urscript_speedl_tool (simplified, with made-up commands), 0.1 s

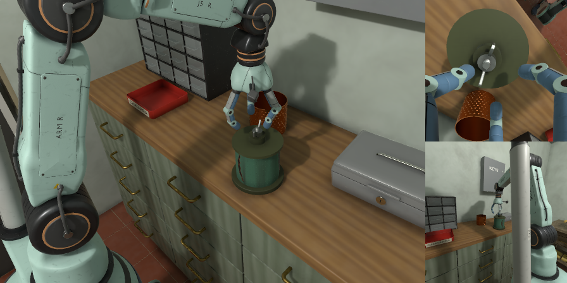R 54 473 683, -1 100 0, -84 0 54, 63, tips 0 -39 147, 35 20 146, -34 19 147. Base. Camera 638, -5 62 79, 100 8 0

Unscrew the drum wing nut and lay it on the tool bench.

speedl(in_tool([0.031, 0.110, 0.008, 0.01, 0.01, 0.56]), a=5)
rq_move(143)
set_thumb([0.000, 0.000, 0.000])
set_index([0.000, 0.000, 0.000])
set_middle([0.000, 0.000, 0.000])
set_base([0.000, 0.000, 0.00])
